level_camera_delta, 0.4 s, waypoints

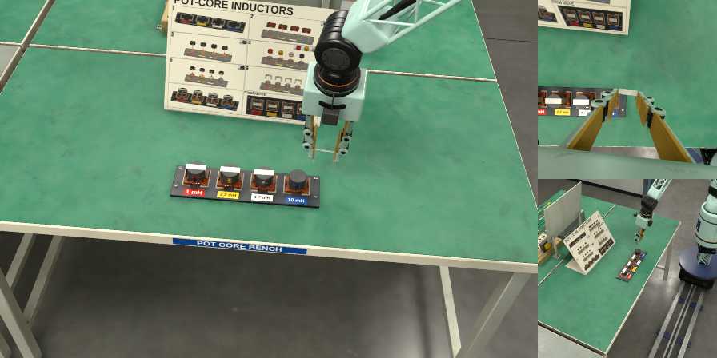R 171 947 989, 3 98 20, 99 0 -17, 46. Base. Camera 1065, 3 73 68, 100 -5 0

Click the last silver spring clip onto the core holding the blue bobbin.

R453503468552491493486
